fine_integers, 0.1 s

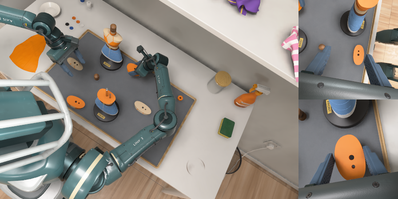R 587 -74 79, -3 51 -86, 100 4 0, 57. L 361 91 238, 0 -51 -86, -100 0 0, 67. Base. Camera 56 -276 1074, 40 4 -92, 52 -84 18
58697,-7398,7943,-18737,-19535,-5090,5734,36133,9093,23820,19235,-19198,5199,6682,0,0,0

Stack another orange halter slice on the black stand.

55788,-7445,12242,-18708,-19535,-5034,5286,36140,9090,23804,19212,-19217,5213,6682,4,1,0
